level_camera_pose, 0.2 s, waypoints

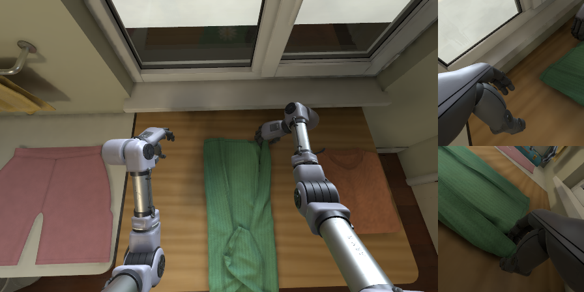R 217 821 338, 0 100 -1, -100 0 1, 35, tips 15 22 124, 23 72 125, 5 72 125, -13 72 122, -34 73 109. L -203 699 268, 16 99 -5, -26 0 -96, 59, tips 15 -10 124, 24 -84 126, 5 -84 125, -14 -84 122, -36 -84 110. Base. Camera 847, 0 93 36, 100 0 0
R554705334500600499400500501035t500500500i500500500m500500500r500500500l500500500 L449675317516599495474500404059t500500500i500500500m500500500r500500500l500500500 B500500500

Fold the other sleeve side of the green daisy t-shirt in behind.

R554705334500600499400500501032t500502500i500500501r500495500l501495500 L449675317516599495472500404059i500501500r500501500l500501500
